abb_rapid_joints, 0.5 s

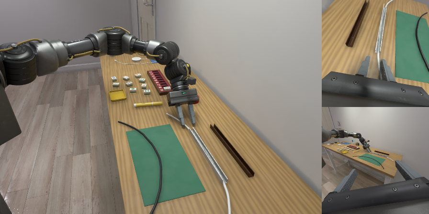R joints 46 46 -15 138 -57 8 -101, 429 -117 1037, 23 96 -16, 95 -18 26, 110. L joints 70 85 -76 84 -50 29 -128, 509 568 816, 49 -49 -72, -71 -71 0, 31. Torso joints 585. Camera 769 -100 1322, -42 74 -53, 87 49 0
T_ROB_R: MoveAbsJ [46.3,46.0,-14.5,137.5,-56.8,8.4,-100.9], vmax, fine, tool0;
T_ROB_R: g_MoveTo 110.0;
T_ROB_L: MoveAbsJ [69.7,84.7,-75.6,83.6,-50.4,29.4,-127.6], vmax, fine, tool0;
T_ROB_L: g_MoveTo 31.4;
Set_torso [585.0];

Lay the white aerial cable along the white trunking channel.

T_ROB_L: MoveAbsJ [75.0,89.5,-70.8,86.6,-61.0,30.9,-128.5], vmax, fine, tool0;
T_ROB_L: g_MoveTo 59.6;
